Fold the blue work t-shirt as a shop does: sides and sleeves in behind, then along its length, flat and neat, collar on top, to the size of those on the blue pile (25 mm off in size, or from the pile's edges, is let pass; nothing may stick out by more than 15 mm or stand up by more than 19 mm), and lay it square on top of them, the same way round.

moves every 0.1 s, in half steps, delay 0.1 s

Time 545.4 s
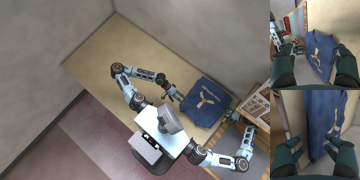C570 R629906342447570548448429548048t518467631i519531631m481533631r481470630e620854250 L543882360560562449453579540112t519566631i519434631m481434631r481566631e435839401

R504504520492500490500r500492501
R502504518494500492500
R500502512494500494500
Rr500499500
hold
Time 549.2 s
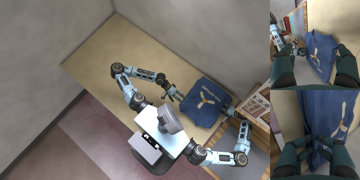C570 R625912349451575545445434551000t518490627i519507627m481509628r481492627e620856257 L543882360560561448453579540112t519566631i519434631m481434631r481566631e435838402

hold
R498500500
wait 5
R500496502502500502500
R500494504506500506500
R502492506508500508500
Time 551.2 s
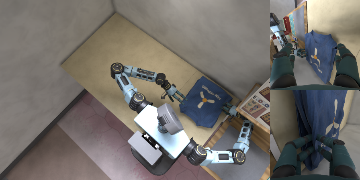C570 R627911353442563552454422542000t518490627i519507627m481509628r481492627e618860261 L543882360560562448453579540112t519566631i519434631m481434631r481566631e435838401

R504500510506502506500
R506498510506502506500
R506498510506500506500
R504500508i500467475
R500500506
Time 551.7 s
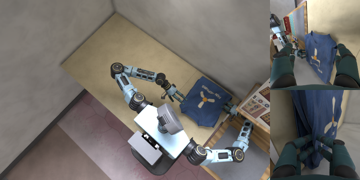C570 R628911355440558555457419539000t518490627i519507627m481509628r481493627e618861264 L543882360560562448453579540112t519566631i519434631m481434631r481566631e435838401

hold
R498498500t500524486
hold
hold
Ri500467474
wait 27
R498500498498500498500
R500502498496500494500
R500504500494500492500
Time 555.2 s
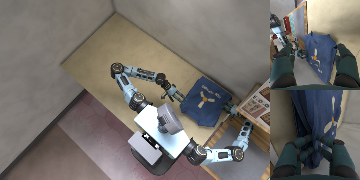C570 R628911356440558555457418539000t518490627i519507627m481510628r481493627e618861265 L543882360560561448453579540112t519566631i519434631m481434631r481566631e435838401

R500504500492500490500
R498504500
R498502500494500494500
R498500500496500496500
R498498500496500496500
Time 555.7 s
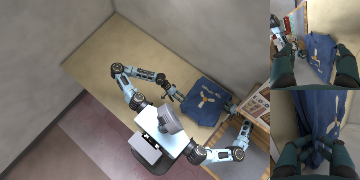C570 R628912356443563552454422542000t518490628i519507627m481509628r481493627e618861265 L543882360560561448453579540112t519566631i519434631m481434631r481566631e435838401

R498496498
R498496498t500522487i500469477m500466475r500532476
R500494498t500519490i500472481m500469479r500529481
R500494498500500498500t500518491i500474483m500471481r500527482
R500492498t500512495i500482490m500478488r500520489
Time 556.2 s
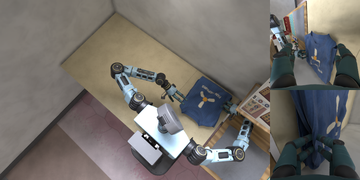C570 R628911356444565551452424544001t518490628i519507627m481509628r481492627e618860265 L543882360560561448453579540112t519566631i519434631m481434631r481566631e435838401

R500492498t500499501i500499500m500496499r500502500
R502492496t500490503i500513503m500510502r500488503
R502492496t500488503i500516504m500513503r500485504
R506490492t500485502i500520503m500517502r500481503
R508490490t500493501i500511502m500510502r500489502
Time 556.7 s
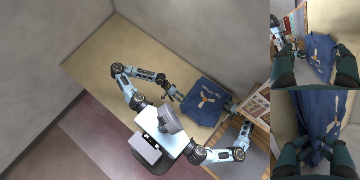C570 R629910356444565551452424544016t518483630i519514629m481515630r481485630e619859264 L543882360560561448453579540112t519566631i519434631m481434631r481566631e435838401

R510488488502500502500t500493500i500508500m500508500r500492500
R512488486t500495500i500505500m500506500r500494500
R514488484502500504500t500494500i500506500m500506500r500494500
R514488482504500504500t500495500i500505500m500505500r500495500
R514488484504500504500t500495500i500506500m500506500r500495500
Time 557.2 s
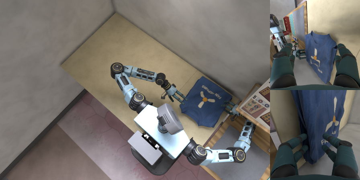C570 R631908354443564552452423543042t518471631i519528631m481529631r481471631e619859263 L543882360560561448453579540112t519566631i519434631m481434631r481566631e435838401

R512488484504500504500t500495500i500506500m500506500r500494500
R510486486506500506500t500495500i500506500m500506500r500494500
R510482486508502508500t500495500i500505500m500505500r500494500
R508476486510502512500t500495500i500506500m500505500r500494500
R508472484512502514500t500495500i500506500m500506500r500495500e502496492
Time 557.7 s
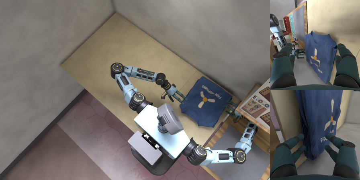C570 R634906351441560554455420541056t518464631i519536631m481536631r481464631e619859262 L543882360560561448453579540112t519566631i519434631m481434631r481566631e435838401

R506468482516502518500t500495500i500506500m500506500r500495500
R506464482518502518500t500495500i500505500m500506500r500495500
R502464484516502516500t500495500i500505500m500505500r500495500
R498466486512502514500t500495500i500505500m500505500r500494500
R494470488510502510500t500496500i500505500m500505500r500495500
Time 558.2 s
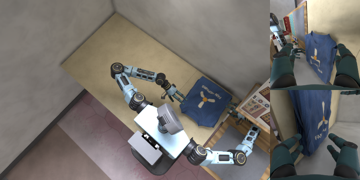C570 R635899348437548560465412533071t518456631i519543631m481543631r481457631e619858259 L543882360560561448453579540112t519566631i519434631m481434631r481566631e435839401

R492470490510502510500t500495500i500506500m500506500r500494500
R490472492508502508500
R488474492508500508500t500494500i500506500m500506500r500494500
R488476494506500506500
R488476494506500506500t500494500i500506500m500506500r500494500
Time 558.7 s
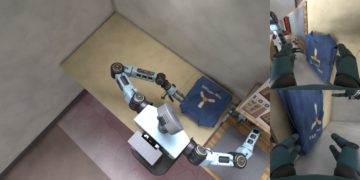C570 R634894346434540564471408528085t518450631i519550631m481550631r481450631e619858256 L543882360560561448453579540112t519566631i519434631m481434631r481566631e435839401

R488480494506502506500i500504500
R488480494506502506500t500495500i500505500m500505500r500494500
R486482494i500504500
R486482494504500504500t501495500i500505500m500505500r500495500
R484484496504500504500i500504500
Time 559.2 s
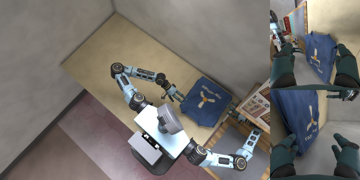C570 R632890345434535566475406525099t518442631i519557631m481557631r481442631e618858252 L543882360560561448453579540112t519566631i519434631m481434631r481566631e435839401

R484484498504502504500t500495500i500505500m500505500r500495500
R484486498504502504500t500497500m500504500
R482486498t500495500i500505500m500505500r500495500
R480488498t500497500
R482488500502502502500
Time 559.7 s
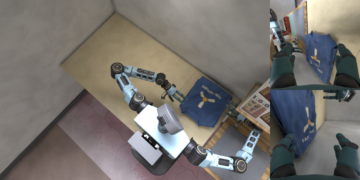C570 R629887345433532567477405523112t519436631i519563631m481564631r481436631e618858249 L543882360560561448453579540112t519566631i519434631m481434631r481566631e435839402

R486492500
R492494500502500502500
hold
hold
hold
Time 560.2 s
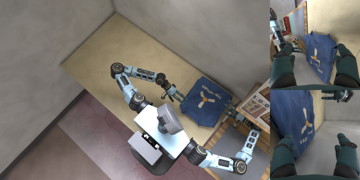C570 R627886345433531568478405522112t519434631i519566631m481566631r481434631e618858247 L543882360560562448453579540112t519566631i519434631m481434631r481566631e435839402

R506500518500504500500
R514500536500508500500e504502530
R520500550500510500500e506502542
R523498556500512500500
R523498556500512500500
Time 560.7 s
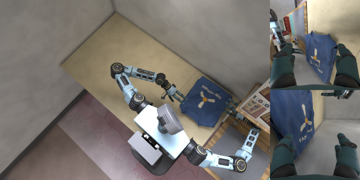C570 R629886349435530570479405522112t519434631i519566631m481566631r481434631e618859251 L543882360560562449453579540112t519566631i519434631m481434631r481566631e435838402

R521500554500512498500
R518500550500512498500
R518500546500510498500
R516498542500510500500
R514500538500508500500
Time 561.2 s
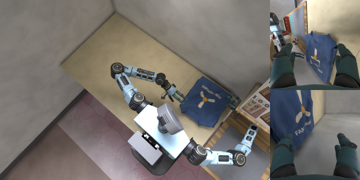C570 R633886360440531574481405524112t519434631i519566631m481566631r481434631e619859260 L543882360560562448453579540112t519566631i519434631m481434631r481566631e435839401

R512500534500508500500
R510500530
R508500524500506500500
R506500520
R502504514
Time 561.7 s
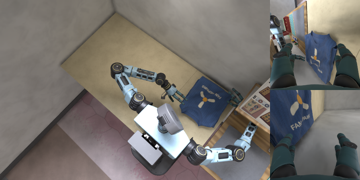C570 R636886367444531577482405525112t519434631i519566631m481566631r481434631e618860266 L543882360560562448453579540112t519566631i519434631m481434631r481566631e435839401

R502506510
R500510508
R500514508
R500518506
R500520504502500500500
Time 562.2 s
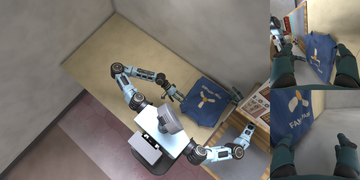C570 R637888370444531577482405525112t519434631i519566631m481566631r481434631e618860270 L543882360560562448453579540112t519566631i519434631m481434631r481566631e435838401

R498522502
R498524502
R498524502
R498524500502500500500
R498524500
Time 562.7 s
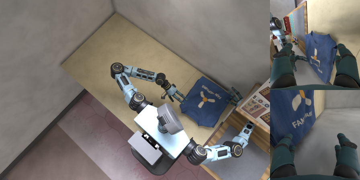C570 R637892371444530578483405524112t519434631i519566631m481566631r481434631e617862272 L543882360560562448453579540112t519566631i519434631m481434631r481566631e435838401

R498524498502500502500
R498522500
R498522498
R498520498
R498520498502500500500
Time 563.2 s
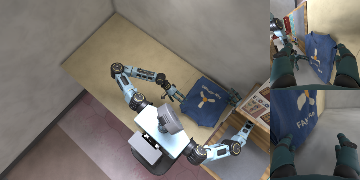C570 R637897371444528578484404523112t519434631i519566631m481566631r481434632e615863275 L543882360560561448453579540112t519566631i519434631m481434631r481566631e435838401

R498518500r500499499
R498516500
R496516500t500498499r500497498
R496512500t500497499r500496498
Rr500495498
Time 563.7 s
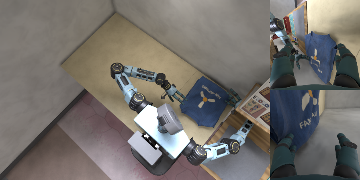C570 R637900371444528578484404522112t519436632i519566631m481566631r481437632e614864277 L543882360560561448453579540112t519566631i519434631m481434631r481566631e435839402

Rr500494498
Rt500495498
Rr500493498
Rt500494498
Rt500494498
Rr500493497
Rt500494497r500493497
hold
Rr500493497
hold
R498502500r500492496
R496488500
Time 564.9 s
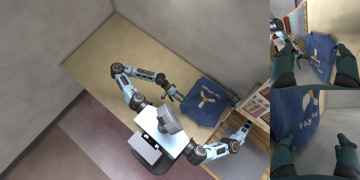C570 R637901371444528578483404522112t519434631i519566631m481566631r481435632e614864278 L543882360560561448453579540112t519566631i519434631m481434631r481566631e435839402

R496474498
R496462498t500495498e512488476
R496456498500500500500
R496456496r500497499
R494460496498498500500t500501500r500499500
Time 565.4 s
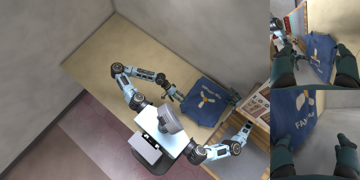C570 R637895371444528578483404523112t519429629i519566631m481566631r481429629e616863274 L543882360560561448453579540112t519566631i519434631m481434631r481566631e435838402

R494466496t500504502r500504502
R494472494498496500500r500506503
R492476488t500503502
R490480480500496498500
R486482468500496498500t500501500
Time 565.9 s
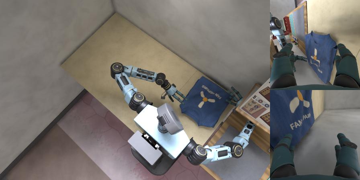C570 R636889370443529577483404524112t519433631i519566631m481566631r481433631e617861271 L543882360560561448453579540112t519566631i519434631m481434631r481566631e435838401

R482484458
R478486450500494500500
R475488446500494500500
R475490444500494500500
R475494444498494500500
